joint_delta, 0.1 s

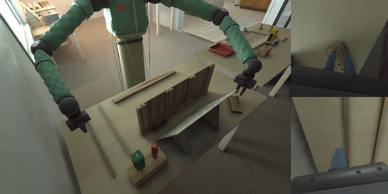R joints 62 46 -76 73 74 -79 -3, 886 -420 83, 0 0 -100, -49 87 0, 0. L joints 59 56 -73 68 77 -75 -56, 846 613 71, 0 0 -100, 92 39 0, 22. Torso joints 830. Base. Camera 1436 -133 782, -71 11 -69, 22 97 -7

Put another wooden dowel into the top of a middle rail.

L492492500486498510494500 B500500500
